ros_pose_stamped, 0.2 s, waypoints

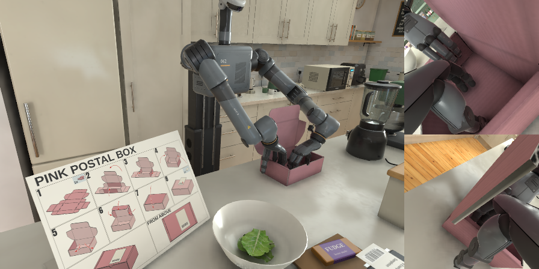R 488 -80 957, 1 -7 -100, -6 100 -7, 53, tips 17 2 125, 26 71 124, 6 71 124, -14 67 121. L 526 67 934, 1 -1 -100, 25 97 -1, 61, tips 17 -7 123, 27 -84 125, 6 -85 124, -16 -85 121. Base. Camera 1090 -870 1448, -76 55 -35, 57 82 2
right_pose: {position: {x: 0.4881, y: -0.0800, z: 0.9567}, orientation: {x: -0.029, y: 0.999, z: -0.034, w: 0.004}}
right_gripper: {position: 0.0525}
right_thumb: {thumb_x: 0.0173, thumb_y: 0.0019, thumb_z: 0.1252}
right_index: {index_x: 0.0257, index_y: 0.0709, index_z: 0.1241}
right_middle: {middle_x: 0.0056, middle_y: 0.0710, middle_z: 0.1242}
right_ring: {ring_x: -0.0144, ring_y: 0.0670, ring_z: 0.1209}
left_pose: {position: {x: 0.5260, y: 0.0673, z: 0.9336}, orientation: {x: 0.128, y: 0.992, z: -0.004, w: 0.007}}
left_gripper: {position: 0.0609}
left_thumb: {thumb_x: 0.0172, thumb_y: -0.0073, thumb_z: 0.1232}
left_index: {index_x: 0.0270, index_y: -0.0845, index_z: 0.1246}
left_middle: {middle_x: 0.0056, middle_y: -0.0850, middle_z: 0.1243}
left_ring: {ring_x: -0.0160, ring_y: -0.0853, ring_z: 0.1213}
base: {forward: 0.0000, left: 0.0000, turn_left: 0.000}

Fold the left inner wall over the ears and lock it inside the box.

right_pose: {position: {x: 0.4894, y: -0.0801, z: 0.9486}, orientation: {x: -0.025, y: 1.000, z: -0.016, w: 0.003}}
right_gripper: {position: 0.0520}
right_thumb: {thumb_x: 0.0172, thumb_y: 0.0018, thumb_z: 0.1252}
right_index: {index_x: 0.0259, index_y: 0.0691, index_z: 0.1243}
right_middle: {middle_x: 0.0056, middle_y: 0.0708, middle_z: 0.1240}
right_ring: {ring_x: -0.0145, ring_y: 0.0668, ring_z: 0.1207}
left_pose: {position: {x: 0.5255, y: 0.0685, z: 0.9254}, orientation: {x: 0.128, y: 0.992, z: -0.007, w: 0.003}}
left_gripper: {position: 0.0597}
left_thumb: {thumb_x: 0.0164, thumb_y: -0.0089, thumb_z: 0.1236}
left_index: {index_x: 0.0269, index_y: -0.0847, index_z: 0.1247}
left_middle: {middle_x: 0.0056, middle_y: -0.0850, middle_z: 0.1244}
left_ring: {ring_x: -0.0161, ring_y: -0.0855, ring_z: 0.1213}
